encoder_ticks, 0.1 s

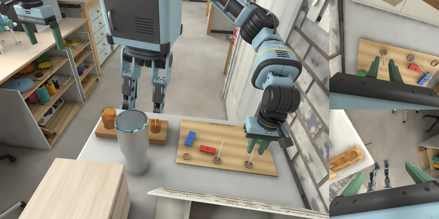R joints 97 38 -88 107 91 -92 69, 418 -155 332, 0 0 -100, 0 -100 0, 110. L joints 44 59 -44 56 71 -74 1, 420 612 93, 2 0 -100, 22 -98 1, 25. Torso joints 521. Base. Camera 915 471 620, -71 -26 -65, -35 94 2
3149,2477,1044,3266,3082,1003,2839,110,2547,2719,1550,2681,2856,1204,2063,25,521,0,0,2048

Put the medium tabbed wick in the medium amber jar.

3149,2477,1044,3266,3082,1003,2838,110,2546,2719,1550,2680,2856,1204,2062,0,521,0,0,2048
